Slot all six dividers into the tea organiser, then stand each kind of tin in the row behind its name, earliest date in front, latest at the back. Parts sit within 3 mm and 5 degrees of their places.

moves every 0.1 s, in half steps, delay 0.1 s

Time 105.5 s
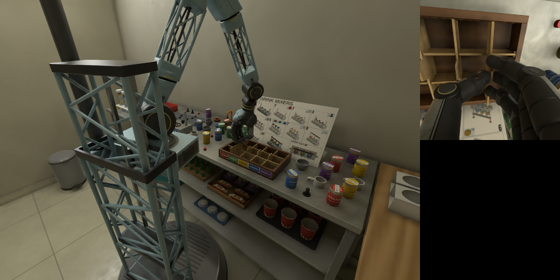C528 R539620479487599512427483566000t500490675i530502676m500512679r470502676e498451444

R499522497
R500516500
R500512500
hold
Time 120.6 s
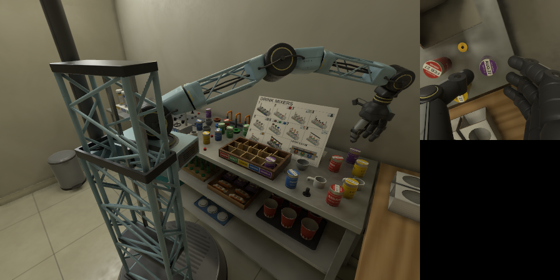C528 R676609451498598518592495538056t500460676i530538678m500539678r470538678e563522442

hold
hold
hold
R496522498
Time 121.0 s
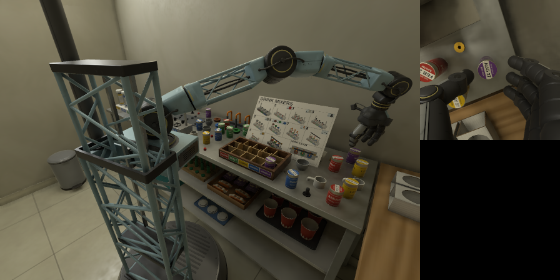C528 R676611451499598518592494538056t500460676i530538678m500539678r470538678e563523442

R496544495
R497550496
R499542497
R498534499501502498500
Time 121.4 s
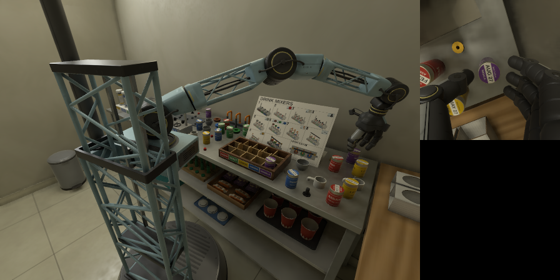C528 R676620451499598518592494538056t500460676i530538678m500539678r470538678e564525442

R500526500
R500514500
hold
hold
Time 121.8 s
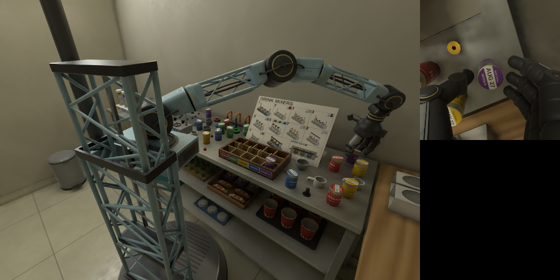C528 R676625450499598519592493538056t500460676i530538678m500539678r470538678e564526442

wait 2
Rt500502500i500498500m500498500r500499501
Rt500505500i500494500m500494500r500496501
Rt500509500i500491500m500491500r500492500
Rt500511500i500489500m500489500r500489500
Rt500505500i500494500m500495500r500494500
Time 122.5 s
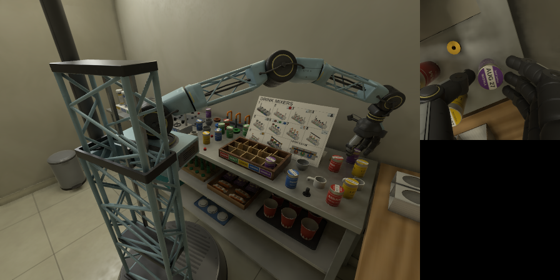C528 R676624450499598519592493538044t500465676i530532678m500533678r470533678e564526442

Rt500499500i500495500m500500499r500495500
Rt500503499i500499499m500497499r500500499
Rt500506498i500498499m500495499r500499499
R499494502t500509498i500498499m500494499r500498499
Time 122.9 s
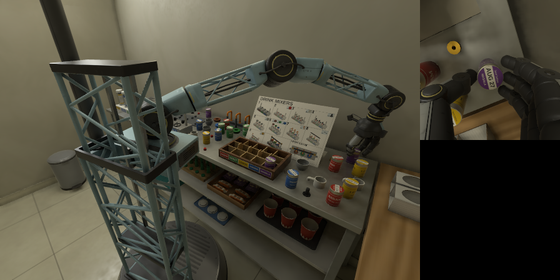C528 R676624450499598519592493538043t500466676i530526678m500533678r470527678e564526442

R499472502
R498442499m500493499
R496412498i500499500m500492498
R493396496m500491498
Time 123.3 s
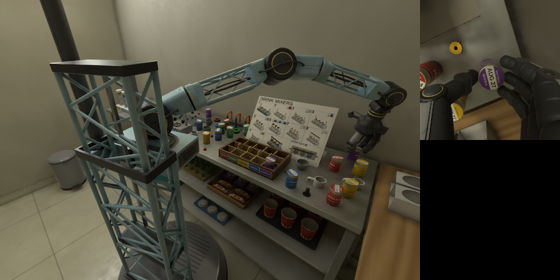C528 R675616450500598519592493537041t500469676i530525677m500534679r470526677e562521442

R487390495i500499500
R476392490499496502500e474444502
R457400483499486502500
R441414475500476500500
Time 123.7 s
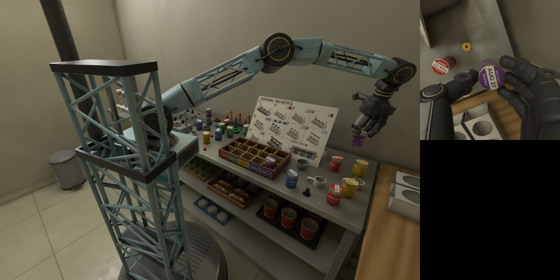C528 R672593449499598519592493540041t500469676i530524677m500534679r470526677e556507442

R422436465500470500500
R408462460499466502500
R401484461499464502500
R398496457499462502500
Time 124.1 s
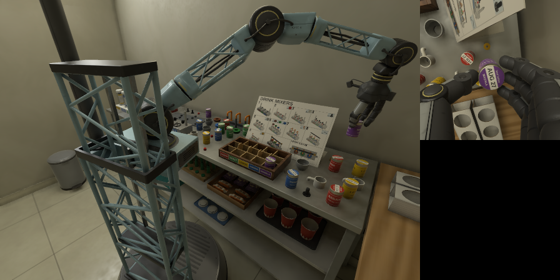C528 R655582441496598518580493559041t500469676i530524677m500534679r470525677e543486441

R395500455499464502500
R395500455499464502500
R395500460499464502500
R394500462499464502500e437444491
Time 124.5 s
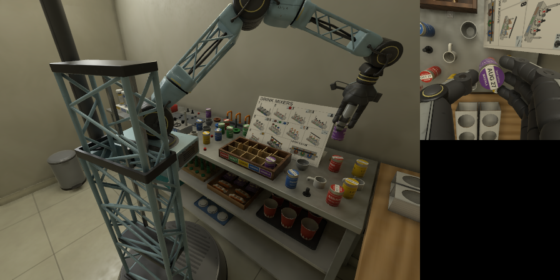C528 R632581432491598516562492578041t500469676i530524677m500534679r470525677e529470437

R392502470499464502500e437446492
R390502478499464502500
R389500488499464502500
R390500500497464501500
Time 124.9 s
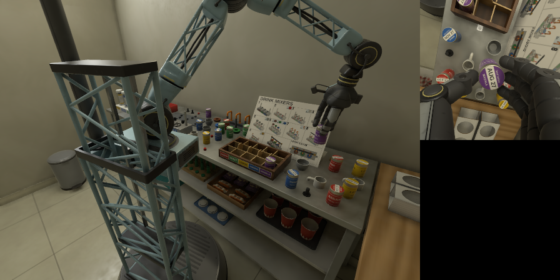C528 R609581427488598514539492592041t500469676i530524677m500534679r470525677e514458435

R397502526497464501500
R403506549499464502500
R416522563498464504500
R431542566499466502500
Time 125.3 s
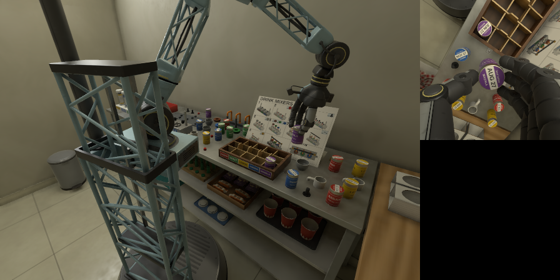C528 R587582433485598509513493599041t500469676i530524677m500534679r470525677e500450435

R450564553499472502500
R468576533501482503500
R486570515502492501500
R495556506
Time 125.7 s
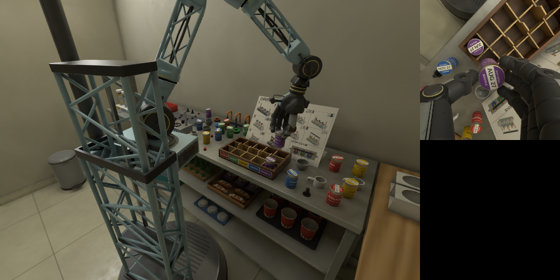C528 R578596443482598506496493600041t500469676i530524677m500534679r470525677e503452438

R497528501
R498510499500500500500
hold
R500498500
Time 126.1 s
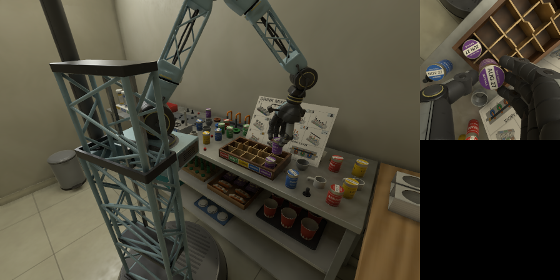C528 R577602443483598506495493600041t500469676i530524677m500534679r470525677e505454439

hold
hold
R503526499
R503554499503502499500
R503566499
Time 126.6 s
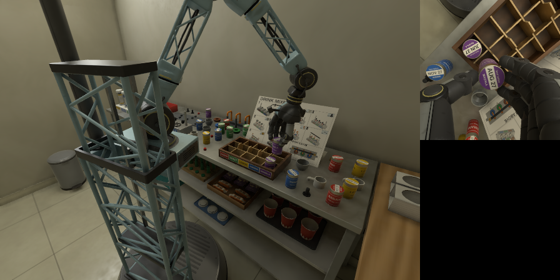C528 R577605443483598507495493600041t500469676i530524677m500534679r470525677e509456439

R501560498502500496500
R500550500
R500540500e524518510
R498530499
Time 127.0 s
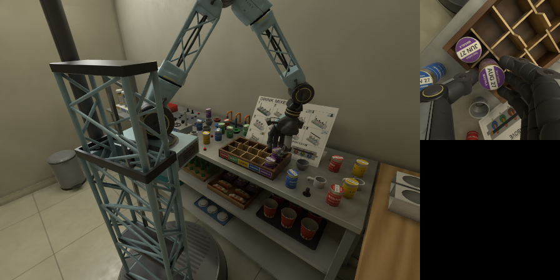C528 R578618443484598508496492600041t500469676i530524677m500534679r470525677e516460441

R499520502500500500500
R498510499
hold
R500500500
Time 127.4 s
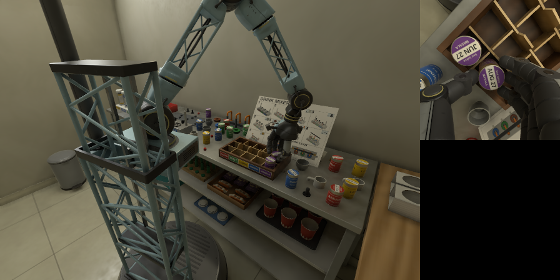C528 R578622443484598508496491600041t500469676i530524677m500534679r470525677e518462441

hold
R500500500t500504499m500493498
Rt500501500m500497500
Rt500499500m500501500
Ri500501500r500501500
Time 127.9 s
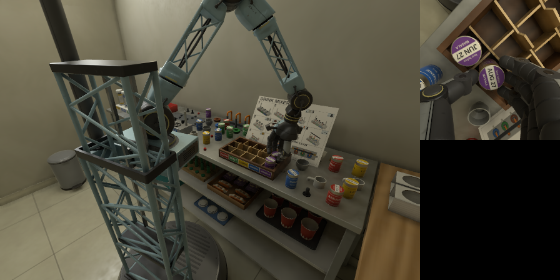C528 R578622443484598508496491600043t500468676i530524677m500534679r470525677e518462441

Rt500499500i500502500m500501500r500502500
Rt500499500m500501500
Rt500497500i500504500m500503500r500504500
Rt500493500i500509500m500506499r500508500
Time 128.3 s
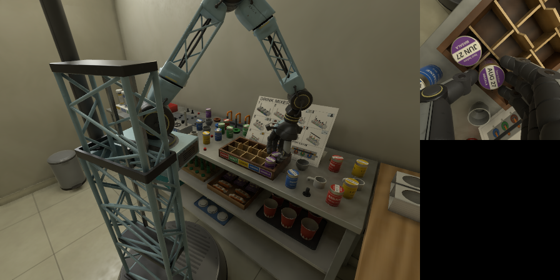C528 R578622443484598508496491600046t500467676i530526677m500536679r470528677e518462441

Rt500493500i500512501r500510501
Rm500503500
Rt500497500m500499500r500505501
Ri500503500
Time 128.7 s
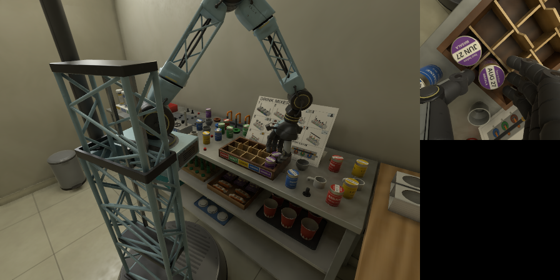C528 R578622443484598508496491600056t500460676i530538678m500540678r470538678e518462441

hold
R499500502
hold
R501500503
R501494503
R497470505
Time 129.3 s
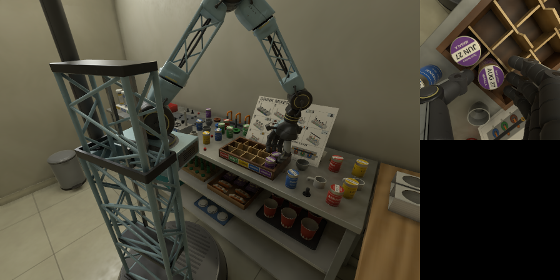C528 R578622443484598508496491600056t500460676i530539678m500539678r470538678e517462441

R490444511
R473438536500498500500
R454452564500496500500
R442472583501494498500
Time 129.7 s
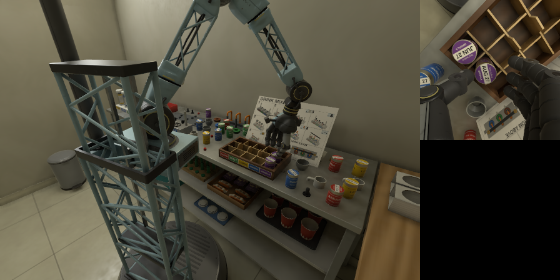C528 R574611449484598508495491599056t500460676i530539678m500539678r470538678e507455442

R439486588499492497500
R438496592499490497500
R437500593499490497500
R438500592502490496500
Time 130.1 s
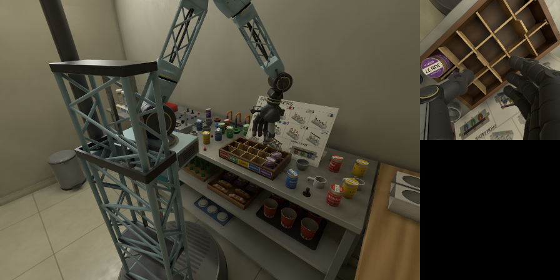C528 R561609468486599506488492599056t500460676i530539678m500539678r470538678e496451447

R438500592502490496500
R438500592502490496500
R438498594502490496500e464496531
R441498593502490496500
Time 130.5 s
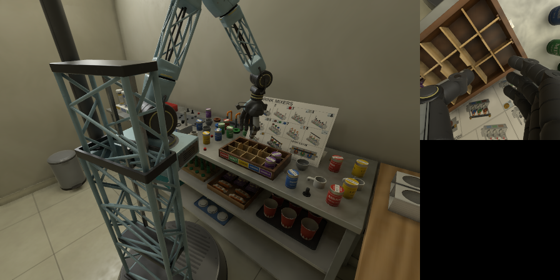C528 R547609488489599506481492598056t500460676i530539678m500539678r470538678e489449453

R443500594502490496500
R445500595501490498500
R446500596501490498500
R449500600502490496500
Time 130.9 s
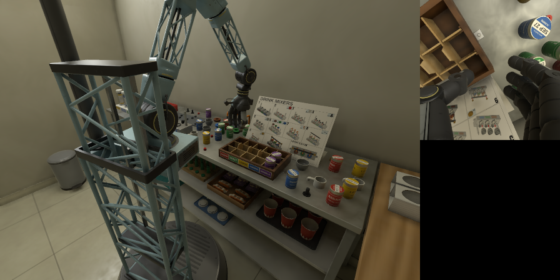C528 R535608508491599505473493596056t500460676i530539678m500539678r470538678e483450460

R450500598502490496500
R452500599502488496500
R455500603502488496500
R456500603502490496500
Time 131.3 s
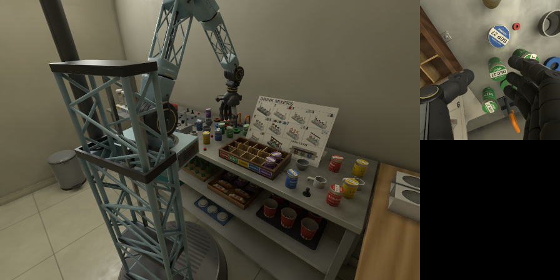C528 R525609530493600505465493594056t500460676i530539678m500539678r470538678e479453470

R457498602504490497500
R459500603504490497500e479520550
R463500603503490495500
R463500604503490495500
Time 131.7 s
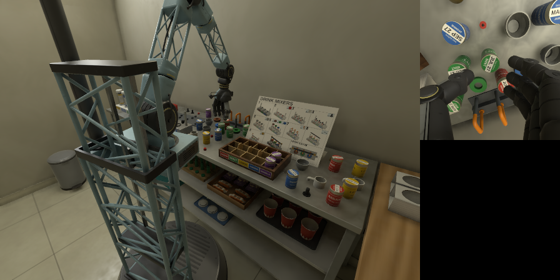C528 R516609552495600505458493591056t500460676i530539678m500539678r470538678e475457481

R465500604504490497500
R467498604504490497500
R469500605502490496500
R466500606503490495500
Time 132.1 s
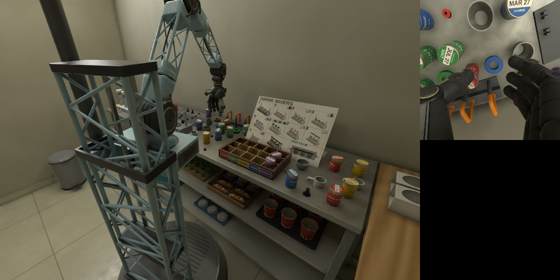C528 R508608575498600506451494587056t500460676i530539678m500539678r470538678e472464493

R469500605505490496500
R469500605504490497500
R471500606504490497500
R471500606504490497500
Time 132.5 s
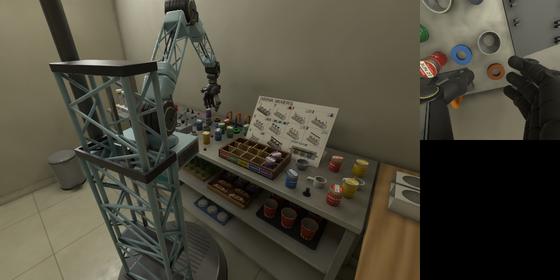C528 R502609597500600507445494583056t500460676i530539678m500539678r470538678e469474505

R470500604505490496500
R471502597504492497500
R473506587504494497500
R481512569
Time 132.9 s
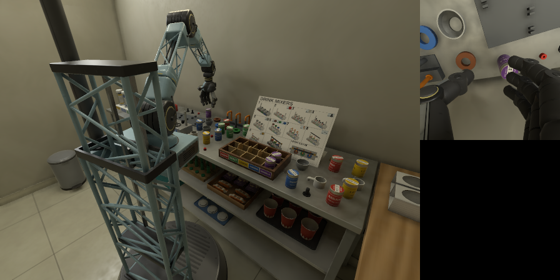C528 R495609619501600508439494579056t500460676i530539678m500539678r470538678e467486516

R486514549e488540532
R494510526
hold
hold
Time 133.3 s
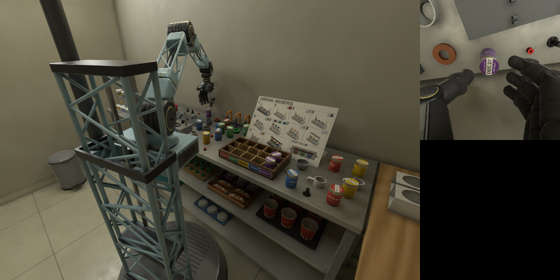C528 R493612628502600509439494579056t500460676i530539678m500539678r470538678e465492521

hold
R504522502
R505542503
R505550503
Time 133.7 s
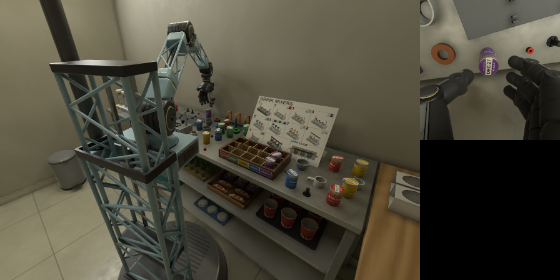C528 R493614628502600509439494579056t500460676i530539678m500539678r470538678e466494522

R504542500500498500500
R501532498
R501526498
R500516500
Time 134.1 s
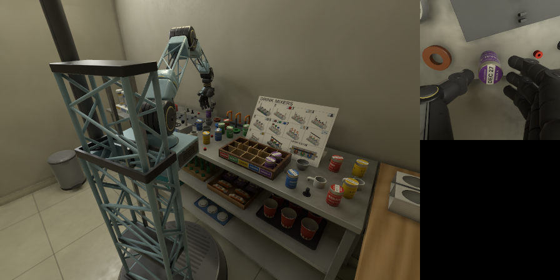C528 R494623628502600509438494578056t500460676i530539678m500539678r470538678e467498524

hold
hold
hold
Rt500504500i500496500m500496500r500496500
Rt500507500i500493500m500492500r500492500
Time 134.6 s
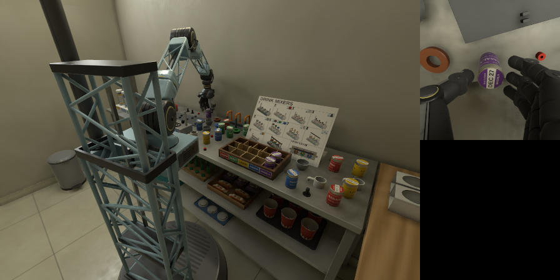C528 R494624629502600509438494578056t500460676i530539678m500539678r470538678e467498524

Rt500510500i500490500m500490500r500490500
Rt500511500i500489500m500489500r500494500
Rt500501500i500495500m500499500r500494500
Rt500501500i500499500m500497499r500499500
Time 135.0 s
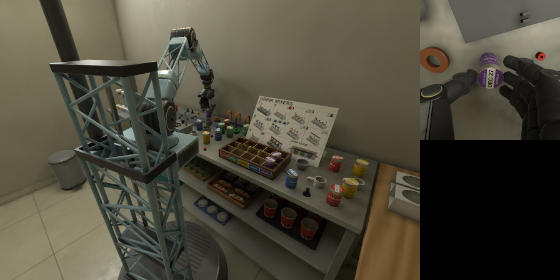C528 R494624629502600509438494578042t500467676i530528678m500532679r470529678e467498524

Rt500504498i500500499m500495498r500499499
Rt500508498i500499499m500494498r500498499
R500486500t500508498i500498499
R500460500m500493499
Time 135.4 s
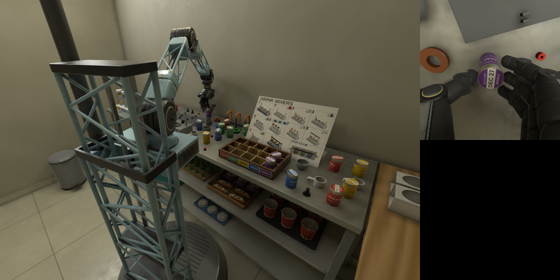C528 R494623629502600509438494578041t500468676i530526677m500533679r470526677e467498524

R502428496
R504408488i500499500m500491498r500499500
R510406471500502500500
R518416446
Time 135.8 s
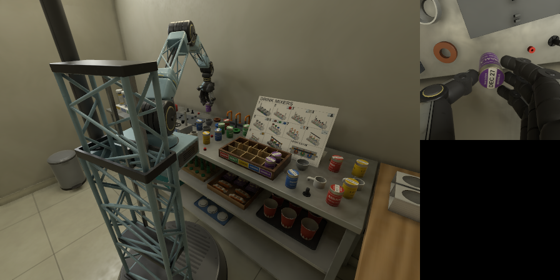C528 R495606626502600510438494578041t500469676i530525677m500533679r470525677e467488517

R526436423500506500500
R531460408499508502500
R535482401497510501500e500438439
R537494397497510501500e498446443
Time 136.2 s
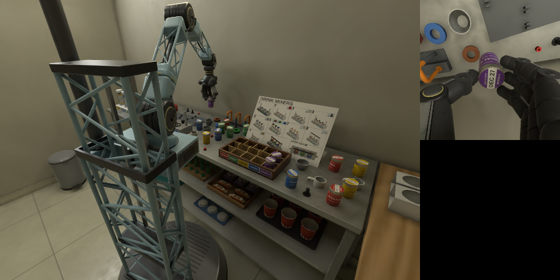C528 R501597607502599510443493582041t500469676i530525677m500533679r470525677e467472504

R535498397498510499500
R537500396498510499500
R537500397499510502500
R537500397499510502500
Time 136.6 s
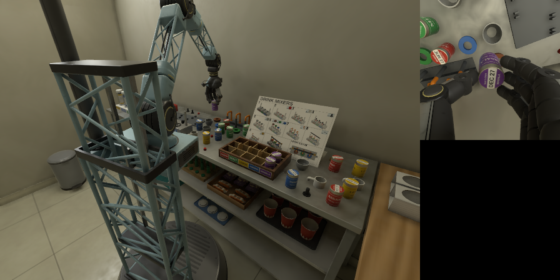C528 R509596585503599510449493586041t500469676i530525677m500533679r470525677e468462490

R537500397498510499500
R537500397498512499500
R538500398497512501500
R543498398497510501500
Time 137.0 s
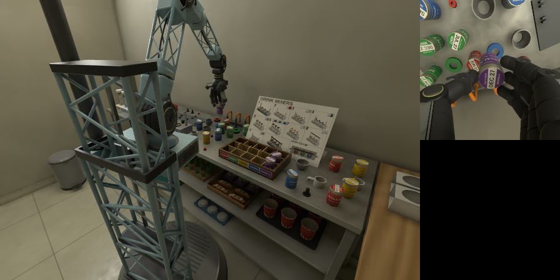C528 R517596563503599510456493590041t500469676i530525677m500533679r470525677e470454478

R544500401498510499500
R544500401500510500500
R545500402500510500500
R548498401497510501500
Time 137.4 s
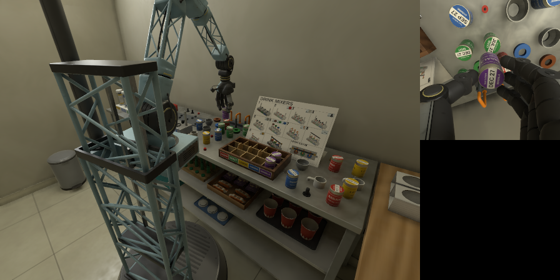C528 R526597541504599510463493593041t500469676i530525677m500533679r470525677e472449467

R549498404497510501500
R553500406498512499500
R555500405500512500500
R554500406500510500500
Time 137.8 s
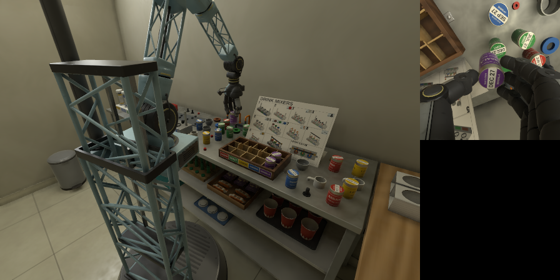C528 R538596521505599509471493595041t500469676i530525677m500533679r470525677e474446457

R558500408498510499500
R560500409498510499500
R561500410498510499500
R563498411500510500500e517500484
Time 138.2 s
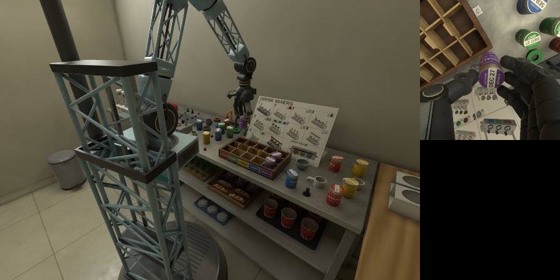C528 R550596501505599509478493597041t500469676i530525677m500533679r470525677e478445451

R564500414500510500500
R565500416498512499500
R569500414498512499500
R569498414498510499500
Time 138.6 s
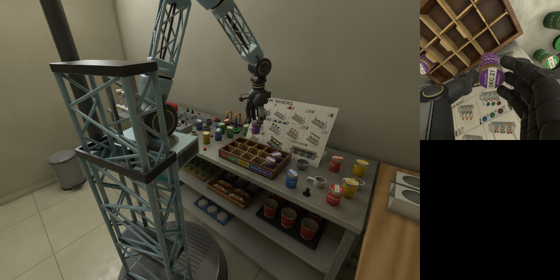C528 R564596483506599508486493599041t500469676i530525677m500533679r470525677e483446448

R566500415500510500500
R566502415500510500500
R564506418498510499500
R560510425498508499500
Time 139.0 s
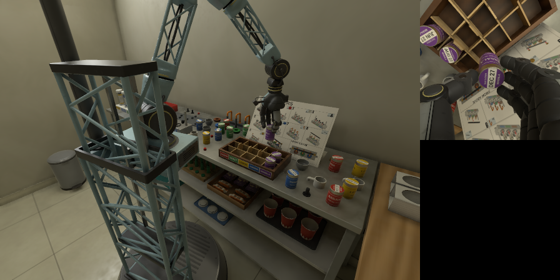C528 R579597464506600508493493599041t500469676i530525677m500533679r470525677e491448444

R547516439
R533524456
R519522476
R508512493
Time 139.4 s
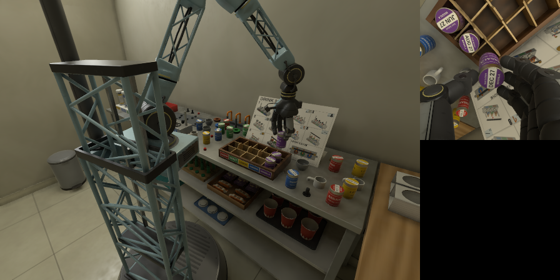C528 R587601454506600507495493600041t500469676i530525677m500533679r470525677e499451443

R501502498
hold
hold
R500526500
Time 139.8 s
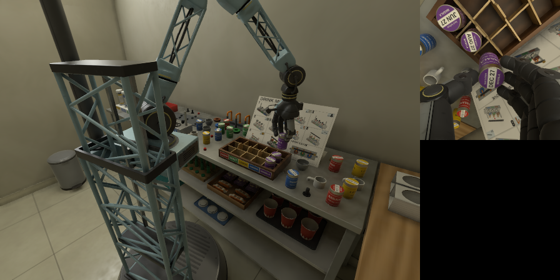C528 R587602454507600507494493600041t500469676i530525677m500533679r470525677e499452443

R500552500502500501500
R502564501
R501560498
R497550501
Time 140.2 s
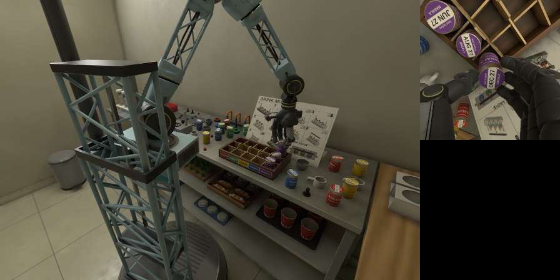C528 R587614454506600508495492600041t500469676i530525677m500533679r470525677e508456445

R500538500
R500528500
R498520499
R498512499
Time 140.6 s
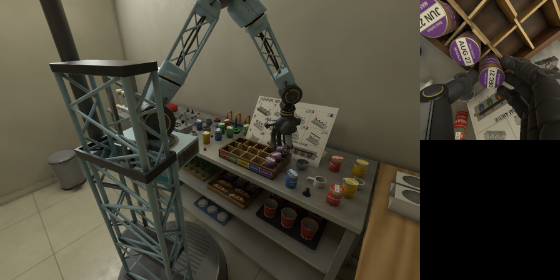C528 R587621454506600508495492600041t500469676i530525677m500533679r470525677e513459445

R500504500
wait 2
Rt500505499m500493499
Rt500502500m500498500
Rt500499500m500501500
Ri500501500r500501500
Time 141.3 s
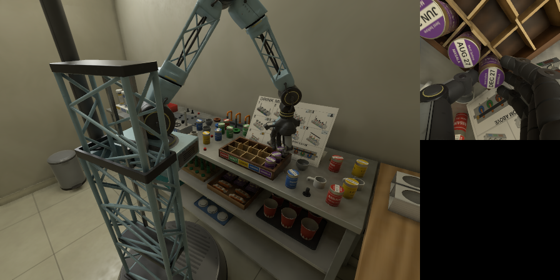C528 R587621454506599508495492600043t500468676i530525677m500535679r470525677e513460445

Rt500499500i500502500r500502500
Rt500499500m500501500
Rt500497500i500504500m500503500r500504500
Rt500493499i500509500m500506499r500509500
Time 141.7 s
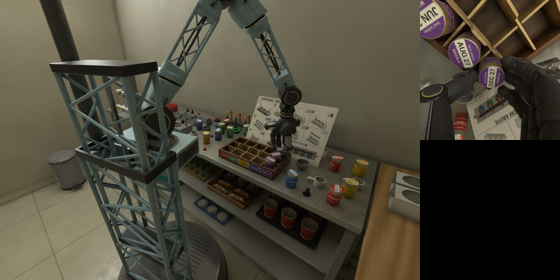C528 R587621454506599508495492600046t500467676i530527677m500536679r470527677e513460445

Rt500493499i500510500m500506499r500511500
Rt500494500i500508501m500503500
Ri500505501m500500499
Rm500498500
